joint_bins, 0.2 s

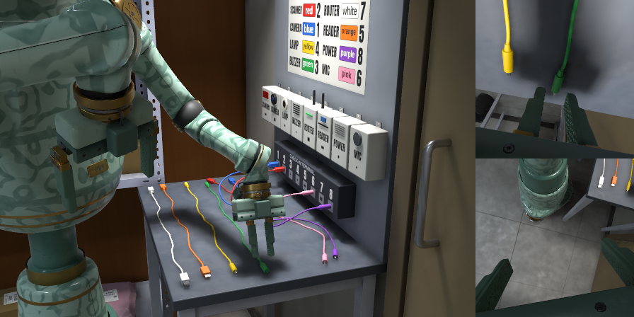R joints 75 59 -69 114 -114 116 -142, 358 -232 1165, -24 26 -93, 39 91 16, 110. L joints 18 34 -41 93 64 -76 4, 420 192 866, 22 -28 -93, 78 63 0, 25. Torso joints 481. Base. Camera 766 -740 1394, -38 88 -30, 92 39 -2

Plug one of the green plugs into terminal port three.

128 128 128 128 128 128 128 255 128 123 127 116 123 137 121 58 128 128 128 128
